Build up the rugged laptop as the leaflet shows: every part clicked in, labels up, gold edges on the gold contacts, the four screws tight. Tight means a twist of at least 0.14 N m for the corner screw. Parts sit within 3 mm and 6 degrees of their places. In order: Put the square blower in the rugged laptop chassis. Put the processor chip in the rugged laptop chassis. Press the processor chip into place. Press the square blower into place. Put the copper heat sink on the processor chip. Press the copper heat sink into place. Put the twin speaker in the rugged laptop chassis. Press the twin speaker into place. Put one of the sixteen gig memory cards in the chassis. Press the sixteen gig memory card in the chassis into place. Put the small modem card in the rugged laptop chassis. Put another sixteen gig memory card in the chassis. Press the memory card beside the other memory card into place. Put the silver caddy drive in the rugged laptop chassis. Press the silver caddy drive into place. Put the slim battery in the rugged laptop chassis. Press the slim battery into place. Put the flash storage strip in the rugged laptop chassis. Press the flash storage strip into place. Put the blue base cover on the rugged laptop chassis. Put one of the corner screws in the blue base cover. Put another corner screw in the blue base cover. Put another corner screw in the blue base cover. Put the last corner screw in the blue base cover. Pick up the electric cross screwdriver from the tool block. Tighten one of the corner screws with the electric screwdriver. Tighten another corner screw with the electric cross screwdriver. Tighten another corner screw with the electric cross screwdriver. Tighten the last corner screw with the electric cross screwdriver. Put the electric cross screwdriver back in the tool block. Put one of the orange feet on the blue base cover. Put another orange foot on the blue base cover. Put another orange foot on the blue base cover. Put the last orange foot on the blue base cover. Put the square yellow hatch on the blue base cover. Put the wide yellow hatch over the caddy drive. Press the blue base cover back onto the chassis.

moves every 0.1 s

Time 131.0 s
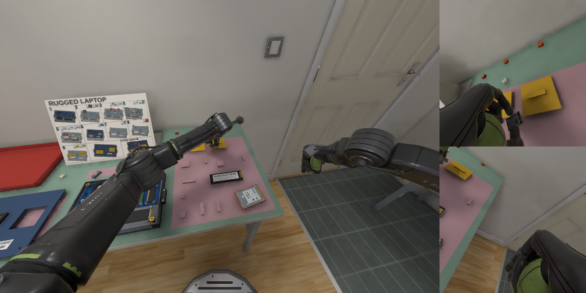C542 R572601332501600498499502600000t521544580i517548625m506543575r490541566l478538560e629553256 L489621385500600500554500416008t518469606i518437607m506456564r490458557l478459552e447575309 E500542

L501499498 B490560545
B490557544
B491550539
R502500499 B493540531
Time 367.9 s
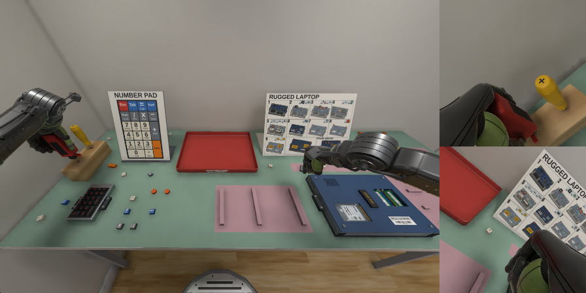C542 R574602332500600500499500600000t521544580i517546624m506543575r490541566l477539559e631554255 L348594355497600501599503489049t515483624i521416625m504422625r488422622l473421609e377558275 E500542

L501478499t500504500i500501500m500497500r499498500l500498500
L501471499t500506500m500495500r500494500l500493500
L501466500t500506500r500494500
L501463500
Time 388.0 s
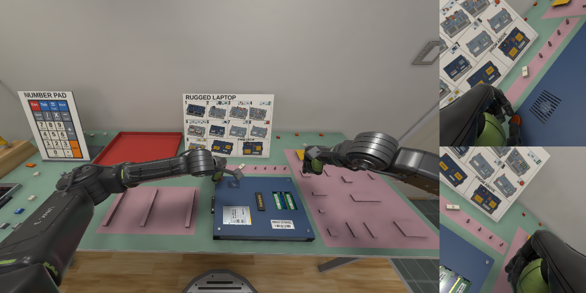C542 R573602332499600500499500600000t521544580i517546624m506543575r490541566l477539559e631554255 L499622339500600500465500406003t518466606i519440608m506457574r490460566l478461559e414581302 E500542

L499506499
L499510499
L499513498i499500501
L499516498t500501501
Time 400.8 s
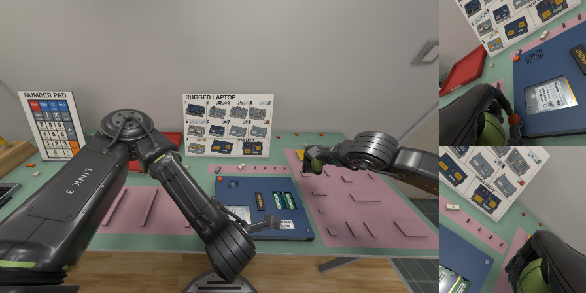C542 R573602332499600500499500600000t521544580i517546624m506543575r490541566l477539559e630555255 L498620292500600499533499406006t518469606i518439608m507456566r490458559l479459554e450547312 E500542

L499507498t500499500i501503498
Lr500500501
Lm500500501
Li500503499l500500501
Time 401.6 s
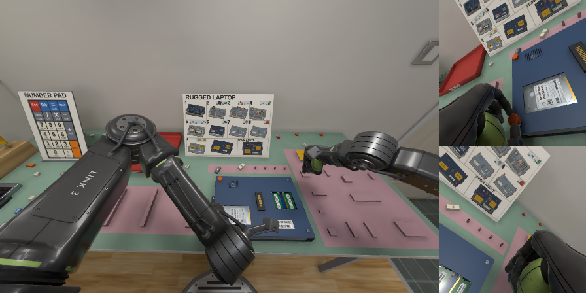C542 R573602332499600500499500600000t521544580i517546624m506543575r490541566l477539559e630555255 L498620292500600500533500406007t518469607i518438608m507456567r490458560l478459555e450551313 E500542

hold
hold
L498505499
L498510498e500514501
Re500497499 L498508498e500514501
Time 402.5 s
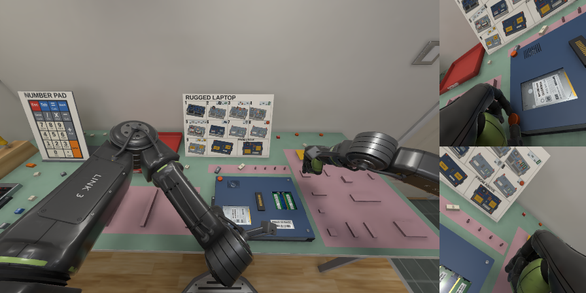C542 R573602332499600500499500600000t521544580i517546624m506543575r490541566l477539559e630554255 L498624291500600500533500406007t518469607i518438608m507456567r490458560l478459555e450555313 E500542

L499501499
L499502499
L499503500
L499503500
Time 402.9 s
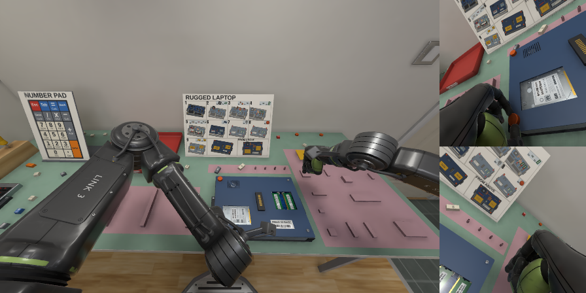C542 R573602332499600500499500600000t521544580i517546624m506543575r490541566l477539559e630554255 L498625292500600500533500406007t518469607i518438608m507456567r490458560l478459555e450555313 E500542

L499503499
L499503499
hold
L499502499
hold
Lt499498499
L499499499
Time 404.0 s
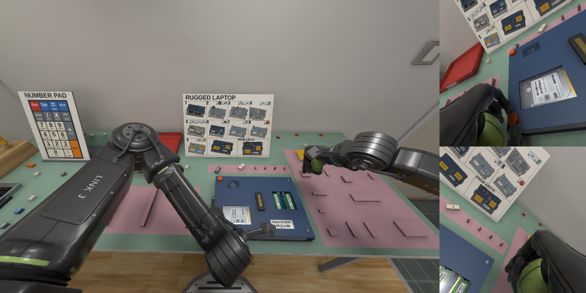C542 R573602332499600500499500600000t521544580i517546624m506543575r490541566l477539559e630554255 L498625291500600500533500406008t518470606i518437607m507456567r490458560l478459555e450556313 E500542

L499496499t500502500i500498500
L500493500t499502500i499497500m500500501r500500501l500500501
L500491500m500501504r500500502l500500502
L501492499m500501505
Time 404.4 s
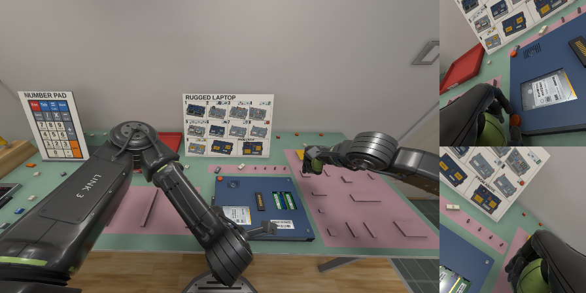C542 R573602332499600500499500600000t521544580i517546624m506543575r490541566l477539559e630554255 L498623292500600500533500406013t518473606i517434607m506456569r490458561l478459555e450555313 E500542

L500495499m500500505r500500502l500500502
Lr500500502
Lr500500502
Lr500500502l501500501
Lt500495500i501505500m500500501r500502503l501502502
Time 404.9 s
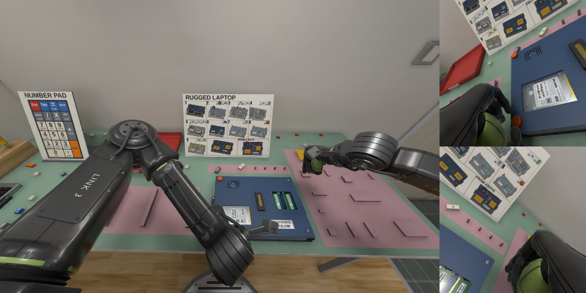C542 R573602332499600500499500600000t521544580i517546624m506543575r490541566l477539559e630554255 L498622292500600500533500406013t518473606i517433607m507456574r490458564l478459558e450554313 E500542

hold
Lr500501501
Lt500498500i500503500
hold
Lt500498500
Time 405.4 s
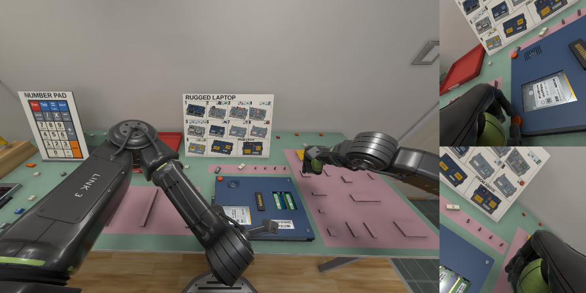C542 R573602332499600500499500600000t521544580i517546624m506543575r490541566l477539559e630554255 L498622291500600500533500406004t518467606i518439608m507456574r490460566l479461559e450554313 E500542

Lt500500499i500502499m500500499
Lt500499500i500501500m499500500
Lt500500499i500502499m500500499r500500499
L499500499t500500501i500499501m500500501r499500500
L499504499t500500501r500500501
L499509499r500500501
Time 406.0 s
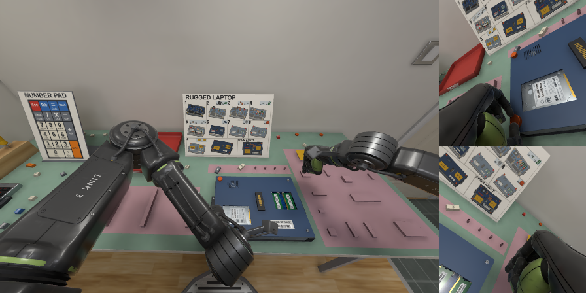C542 R573602332499600500499500600000t521544580i517546624m506543575r490541566l477539559e630554255 L498623292500600500533500406003t517466606i518440607m506457575r490460566l479461559e450555313 E500542

L499511499
L499513499t500500501
L499513499t501499501i500500501m500500499r500500499
Lt501498501i500502501m500500497r500500497l500499498
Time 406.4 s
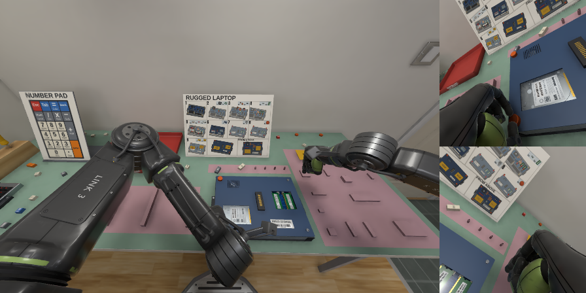C542 R573602332499600500499500600000t521544580i517546624m506543575r490541566l477539559e630555256 L498624292500600501533501406002t517465603i519439604m506456574r490460566l479461559e450556313 E500542

L499512499498500501500l501500497
L498512500497500502500m500500497r500500497l501500497
Lm500500497r500500497l501499498
hold
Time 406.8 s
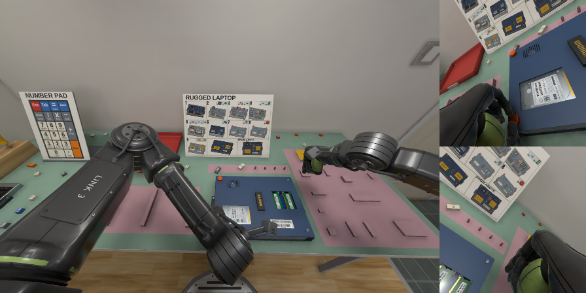C542 R573602332499600500499500600000t521544580i517546624m506543575r490541566l477539559e630555256 L498624292499600500533500406002t517465603i519439604m506456570r490460562l479460556e450556313 E500542

L498512499m500500497r500499497l500499498
hold
L499499501500500500500i500502503m500500498
L499497500499500500500t501502503i499500503m500500501r500500501l500500501
L499494500t500507502i499494502m500500504r500501503l500500503
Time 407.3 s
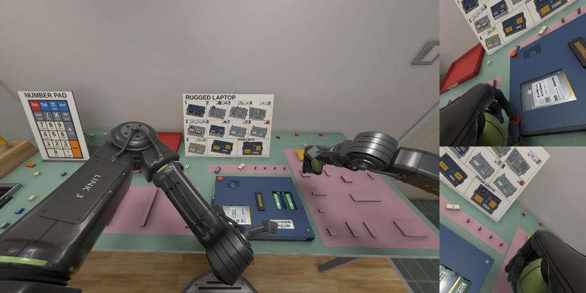C542 R573602332499600500499500600000t521544580i517546624m506543575r490541566l477539559e630554255 L498623292500600499533500406001t518464605i519441606m507456568r490459560l479460554e450555313 E500542

L498483499499500501500t500510502i499491502m500500503r500502504l500500503e501477500
L498473499m500500502l500500503e504460498
L499479498m500500504r500500502e503469498
Lt500502500
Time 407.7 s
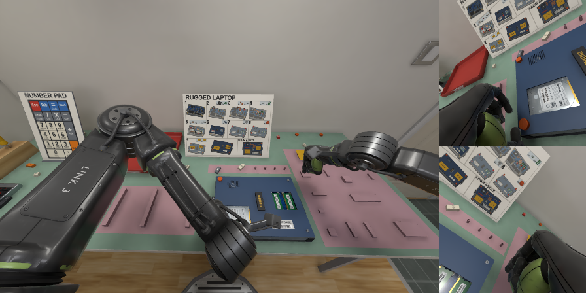C542 R573602332499600500499500600000t521544580i517546624m506543575r490541566l477539559e630554255 L498616291499600499533499406014t517474607i518432608m507457572r490461564l478460558e450544312 E500542

Lr500499501l500501501
Lr500499501
Lr500499501
Ll501500501 B500495502
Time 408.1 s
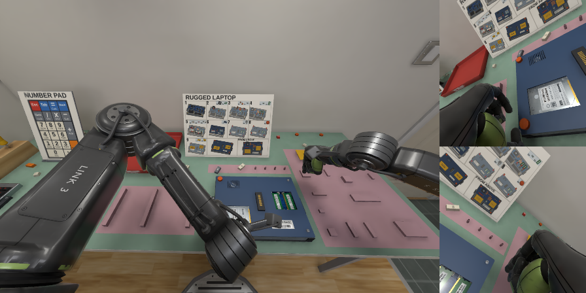C542 R573602332499600500499500600000t521544580i517546624m506543575r490541566l477539559e630554255 L498616291499600498533499406015t518475607i518432608m506456574r490460565l478461559e450544312 E500542

B501487506
B502478511
L503499500 B503469515
B504461518
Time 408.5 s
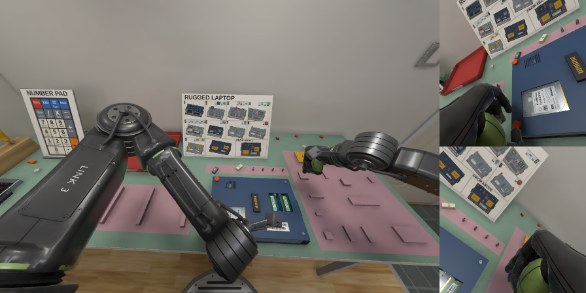C542 R574602332500600500499500600000t521544580i517546624m506543575r490541566l477539559e631554255 L498616291499600499533499406015t518475607i518432608m506456574r490460566l479461560e452544312 E500542

B505455521
B505450524
B506446526
B506443527
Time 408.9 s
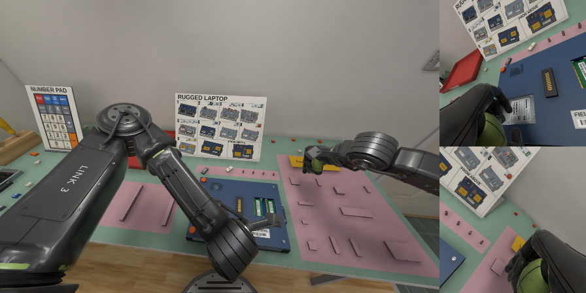C542 R574602332500600500499500600000t521544580i517546624m506543575r490541566l477539559e631554255 L498616292499600499533499406015t518475607i518432608m506456574r490460566l479461560e451544312 E500542

B507443528
B506444527
B506446526
B506449524
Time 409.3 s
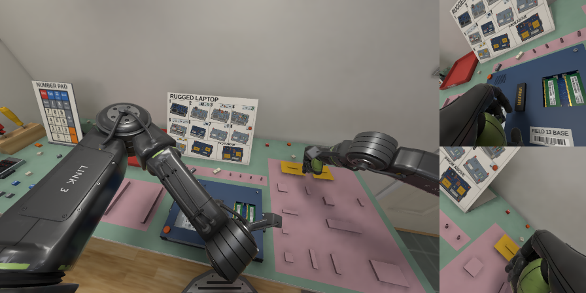C542 R573602332499600500499500600000t521544580i517546624m506543575r490541566l477539559e630554255 L498616291498600499533499406015t518475607i518432608m506456574r490460566l479461560e450544312 E500542

B505455522
B504461519
B503469515
B502477511
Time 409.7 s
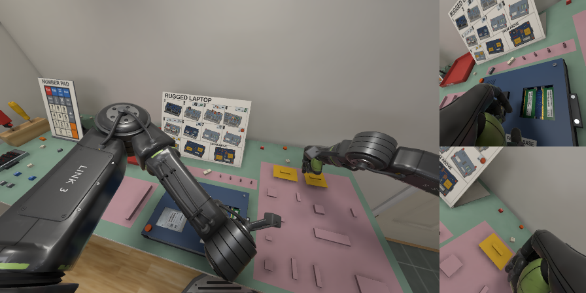C542 R572602332499600500499500600000t521544580i517546624m506543575r490541566l477539559e629554255 L497616291498600498533499406015t518475607i518432608m506456574r490460566l479461560e449544312 E500542

B501486507
hold
hold
B500500500
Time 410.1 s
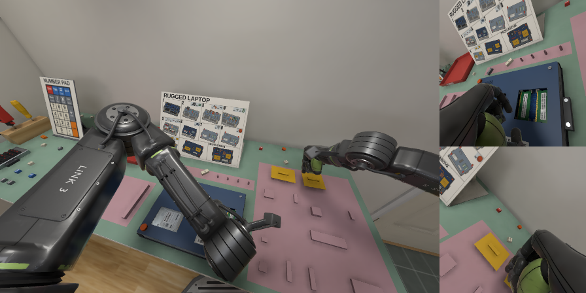C542 R572602332499600500499500600000t521544580i517546624m506543575r490541566l477539559e630554255 L497616291499600499533499406015t518475607i518432608m506456574r490460566l479461560e450544312 E500542

Rt500500503i499505502
Rt499498519i498521504
Rt496479539i497540504l501500500
Rt495456539i499549499
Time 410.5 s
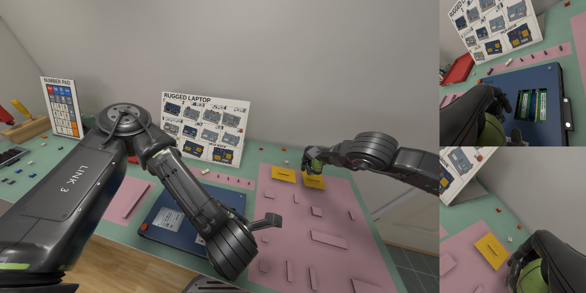C542 R573602332499600500499500600000t520541601i515567628m506543575r490541566l478539559e630554255 L498616291498600499533499406015t518475607i518432608m506456574r490460566l479461560e450544312 E500542

Rt495448522i500538495
Rt498465505
Rt499484499
Rt500494499
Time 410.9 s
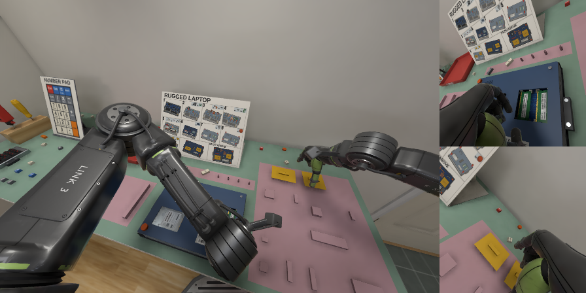C542 R573602332499600500499500600068t515490624i515601625m506543575r490541566l478539559e630554255 L498616291499600499533499406015t518475607i518432608m506456574r490460566l479461560e450544312 E500542

hold
Rt500501500i499500500
R508501509500506500500t500511501i500489500 L486499506500501500500
R522506524500515500500t500515500 L466499516500504500500
R530509534500521500500t500514497i500491496 L453499524500505499500
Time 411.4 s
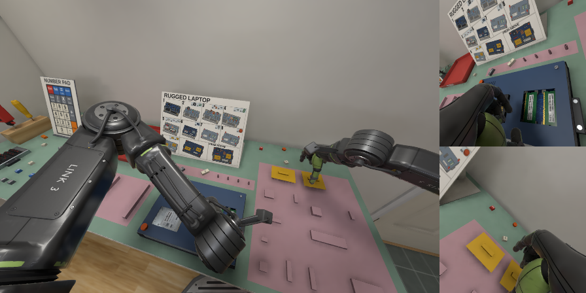C542 R578603337499600500510500600054t515498624i515591626m506543575r490541566l478539559e629555258 L491615295498600499531499405015t518475607i518432608m506456574r490460566l479461560e441542312 E500542

R532509536500522499500t500511491i500490486 L450500525500505499500
R534509536500523499500t501512484i501489483 L451500526500505500500e430486479
R535510536501523499500t501510486i502490487 L465499519500504500500
R526507526501517499500t501511491i502490495 L485498508
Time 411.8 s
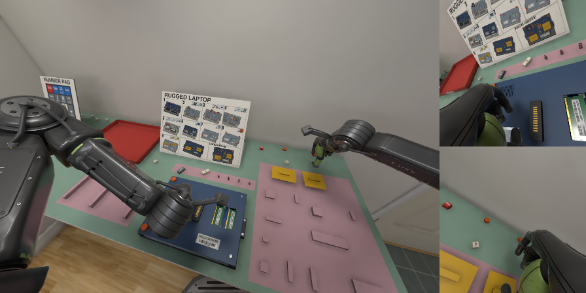C542 R593608353499600500542500591031t517515610i516577609m506543575r490541566l478539559e627557266 L473615305499600498524499403015t517475607i518432608m506456574r490460566l479461560e413537304 E500542

R512503511t501511497i501491499 L497499501
Rt500505498i500496498m500500499r500500499
R499498499t500502500i500498500r500499500
Ri500499500
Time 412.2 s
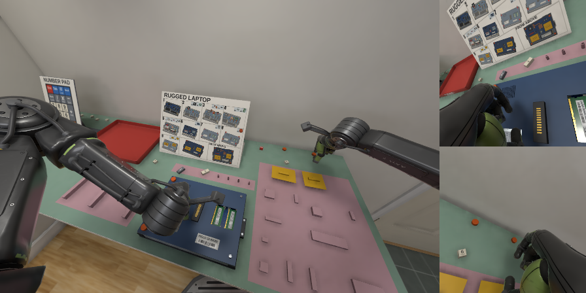C542 R596609356500600500548500588019t517523606i517570607m506543574r490540566l478539559e625557269 L472615306499600499524499403015t517475607i518432608m506456574r490460566l479461560e411537304 E500542

hold
Rt500502499i500497499
R499498500t500509497i501491497m500500498r500500497l501501498 L499500499
Rt500504499i500497499m501500500r500501499l501501500
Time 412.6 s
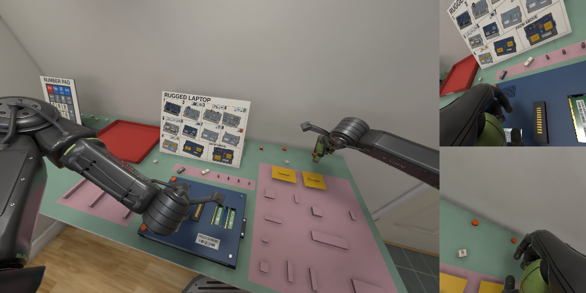C542 R596609357500600500548500588014t517526606i518566607m506543573r490540565l478539559e625557269 L472616306499600499524499403015t517475607i518432608m506456574r490460566l479461560e412537304 E500542

Rt500499501i499503501m500500501r500500501
Ri499505502l500500501
Rr500500501
R497499503500502500500t500499500 L497498504
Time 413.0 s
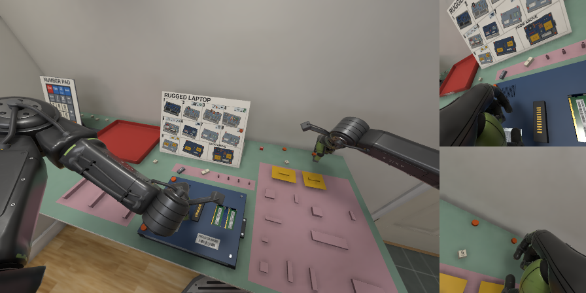C542 R596609357500600500548500588015t517525607i517568608m506543574r490540566l479539559e625557269 L472616306499600499524499403015t517475607i518432608m506456574r490460566l479461560e412537304 E500542

R491502518500509500500 L489492521500503500500
R485506533500515500500 L478487537500505500500
R481507541500517500500 L467485540501506500500e453488466
R481507542500518499500 L460485534501507499500e452491459
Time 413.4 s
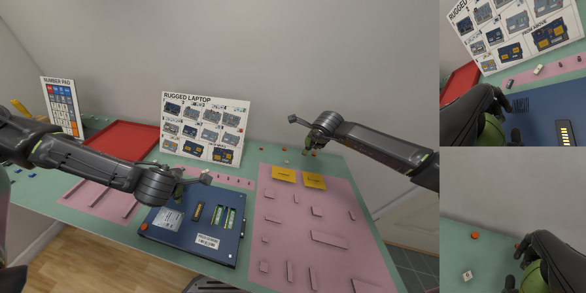C542 R590611369499600500563501578016t517525606i517568608m506543574r490540566l478539559e616559283 L463611319499600499518499402015t517475607i518432608m506456574r490460566l479461560e397534294 E500542

R483506540500518499500 L455485523500507499500
R484507539501518500500 L450486514500506499500
R484510537501518500500 L448487510501506500500e455522444
R485515532501518499500 L446488510501506500500e462524443
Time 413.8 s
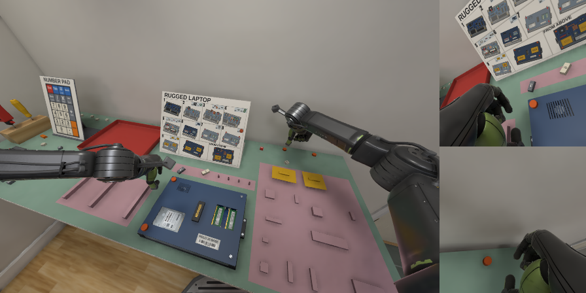C542 R583616386499600500581501558016t517525606i517568608m506543574r490540566l478539559e596562301 L443606327500600500508500400015t517475607i518432608m506456574r490460566l479461560e377537271 E500542

R490522522501517499500 L446489510500506500500
R495525513501513499500 L453489510500506500500
R499516505501507500500 L473492505
hold
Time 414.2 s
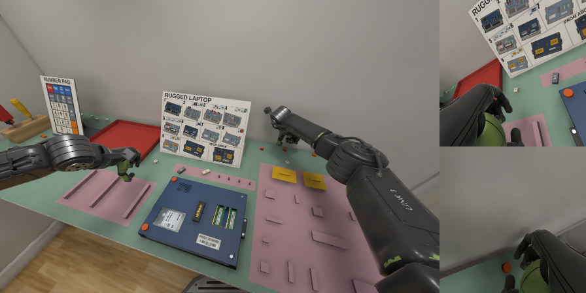C542 R580625393500600500591500542016t517525606i517568608m506543574r490540566l478539559e580566308 L424602331500600500501500400015t517475607i518432608m506456574r490460566l479461560e369545253 E500542

R503499499500501500500 L501498499
hold
hold
hold
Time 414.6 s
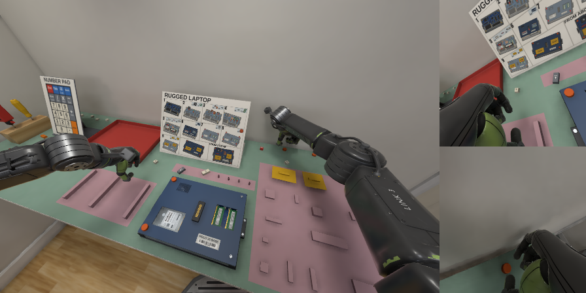C542 R581625393500600500591500541016t517525606i517568608m506543574r490540566l478539559e579566308 L424602331500600500501500400015t517475607i518432608m506456574r490460566l479461560e368545253 E500542

R500499499
R502499499 L502498499
R502500498 L503498499
hold
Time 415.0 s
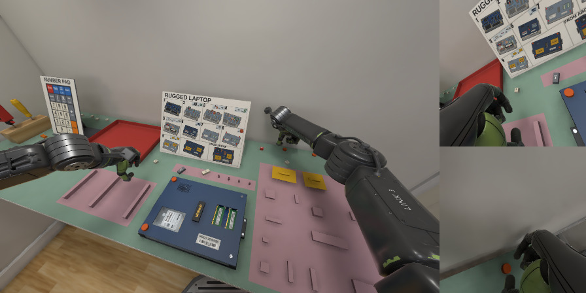C542 R581625393500600500591500541016t517525606i517568608m506543574r490540566l478539559e579566308 L424602331500600500501500400015t517475607i518432608m506456574r490460566l479461560e369544254 E500542

hold
hold
R505507498
R508515498
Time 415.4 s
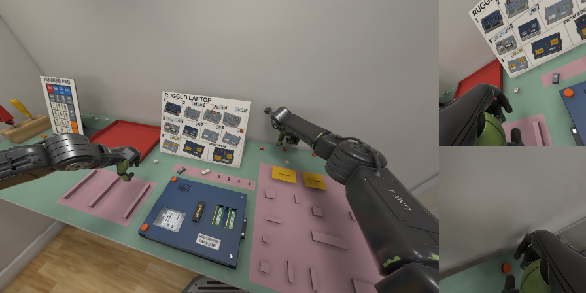C542 R581626393500600500591500541016t517525606i517568608m506543574r490540566l478539559e579566308 L424602331500600500501500400015t517475607i518432608m506456574r490460566l479461560e369544254 E500542

R508519498
R505517498
R504514498
R501511498
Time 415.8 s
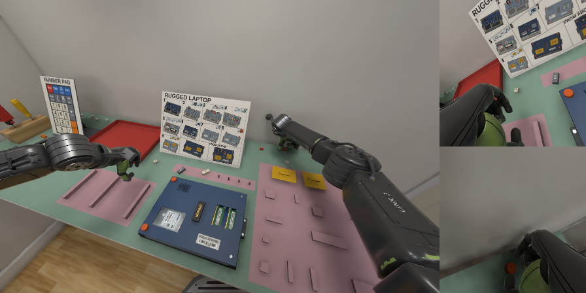C542 R584634392500600500591500541016t517525606i517568608m506543574r490540566l478539559e578570308 L424602331500600500501500400015t517475607i518432608m506456574r490460566l479461560e369544254 E500542

hold
R500501499
hold
Ri500501500
Rt501505500i501495500
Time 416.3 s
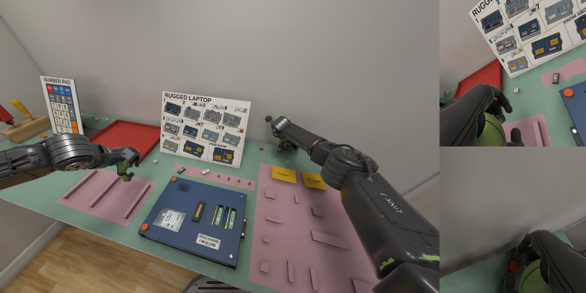C542 R584636392500600500591500541016t517525606i517568607m506543574r490540566l478539559e578571308 L424602331500600500501500400015t517475607i518432608m506456574r490460566l479461560e369544254 E500542

hold
hold
Rt500502500i500496501
Ri500496501
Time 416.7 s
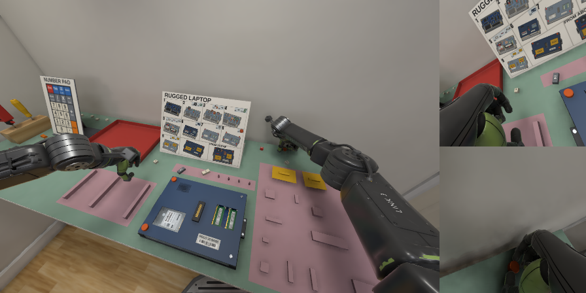C542 R584636392500600500591500541008t518530606i518563607m506543574r490540566l478539559e578571308 L424602331500600500501500400015t517475607i518432608m506456574r490460566l479461560e369544254 E500542

Rt500502500i500495500
Rt500500499i500499499r500500499
Rt500501498i500499498m500500497r500500497l501500498
hold
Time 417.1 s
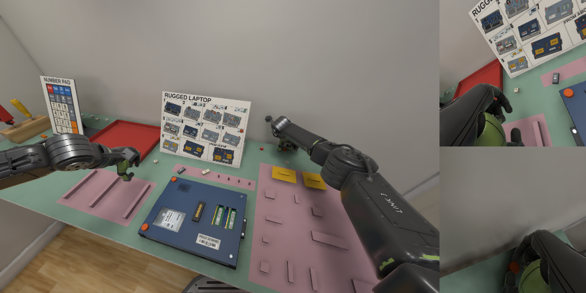C542 R584636392500600500591500541008t517530606i518562607m506543573r490540565l479539559e578571308 L424602331500600500501500400015t517475607i518432608m506456574r490460566l479461560e369544254 E500542

R501499499t500504499i500496499m500500497r500500497l501500497
Rt500503500m500500497r500500497
Rt500502500i500497500m500500497l500500498
Rr500501498l500501498
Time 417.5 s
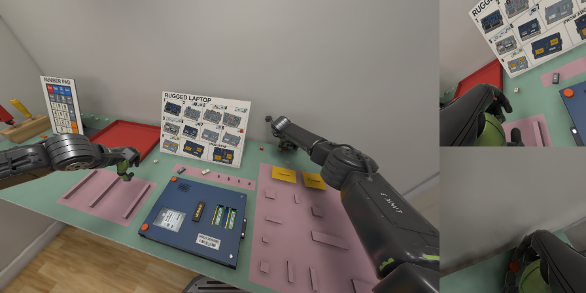C542 R584636392500600500591500541006t517531606i518561608m506543569r490540562l479539556e578571308 L424602331500600500501500400015t517475607i518432608m506456574r490460566l479461560e369544254 E500542

R501498499l500501499
R500495499
R500490499
R499479497501499500500
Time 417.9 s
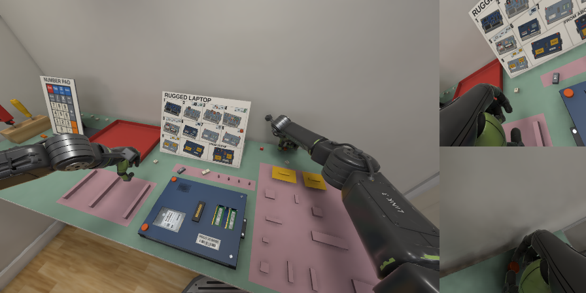C542 R584634392500600500591500541006t518532606i518561608m506543568r490541561l479540555e579570308 L424602331500600500501500400015t517475607i518432608m506456574r490460566l479461560e369544254 E500542

R497471494500498500500
R489470485500498500500
R479475475500497500500
R472485467
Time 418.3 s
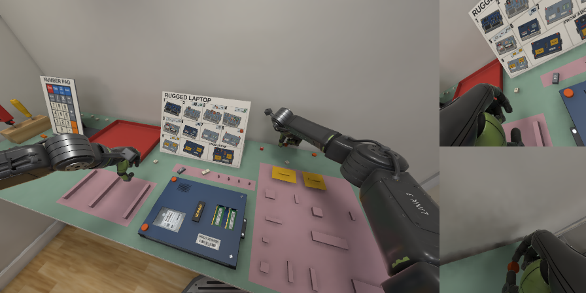C542 R578622387500600501590500544006t518532606i518561608m506543568r490541561l479540555e588565305 L424602331500600500501500400015t517475607i518432608m506456574r490460566l479461560e369544254 E500542

R468495463499498500500
R465500461499497500500
R465501461499497500500
R466501461499498500500i501496498
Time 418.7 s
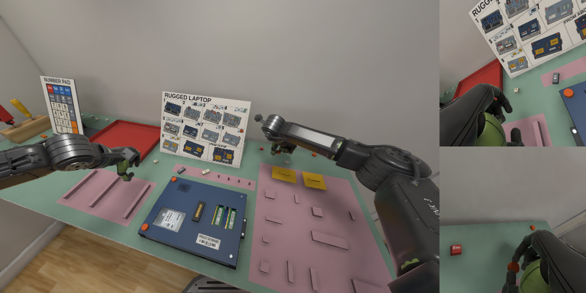C542 R564621371500600501588499548006t518532606i518561608m506543568r490541561l479540555e595565302 L424602331500600500501500400015t517475607i518432608m506456574r490460566l479461560e369544254 E500542

R465501462499498500500m500501499r500501499
R465500462499498500500l500500499e496497503
R465500461499498500500e492486507
R465500461500498500500m500500499e489478509
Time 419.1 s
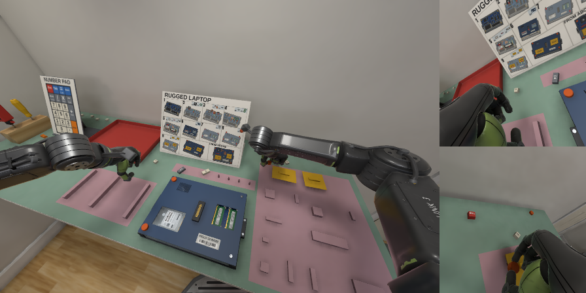C542 R549621354500600501586499550006t518532606i518561608m506544567r490541560l478540554e593563303 L424602331500600500501500400015t517475607i518432608m506456574r490460566l479461560e369544254 E500542

R465500462500497500500e483478511
R465500462e477476513
R465501461499498500500e472475513 Le500500500
R465500461499498500500e466474513
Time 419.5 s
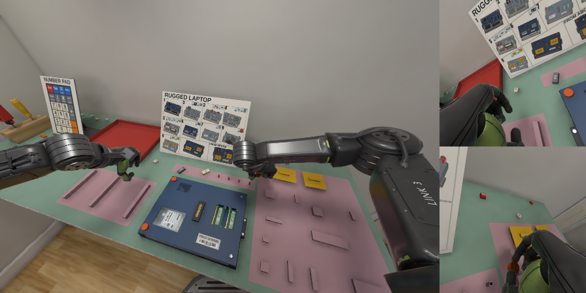C542 R534621337500600501584499554006t518532606i518561608m506544566r490542560l478540554e585553308 L424602331500600500501500400015t517475607i518432608m506456574r490460566l479461560e369544254 E500542

R465499462499497500500e460472512
R465500462e457474510
R468500464500498500500e460485507
R481500477
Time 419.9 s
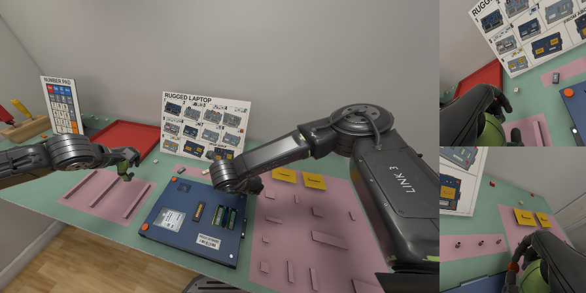C542 R520622321500600501582499557006t518532606i518561608m506544566r490542560l478540554e567543312 L425602331500600500501500400015t517475607i518432608m506456574r490460566l479461560e369544254 E500542

R494499492
hold
R502500500499500501500m500500501
hold
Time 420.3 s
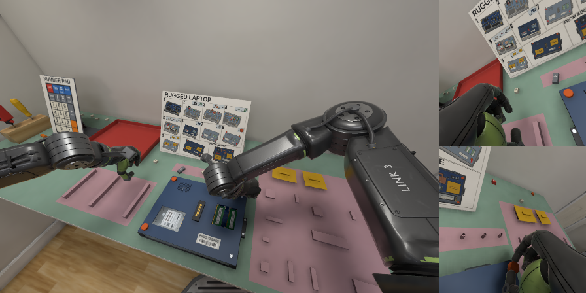C542 R518621319500600500582500557006t518532606i518561608m506544567r490542560l478540554e566543312 L425601331500600500501500400015t517475607i518432608m506456574r490460566l479461560e369544254 E500542

Rl501500501 Le499495499
R501501498m500500501r500500501
R502504498
R503507498501500500500
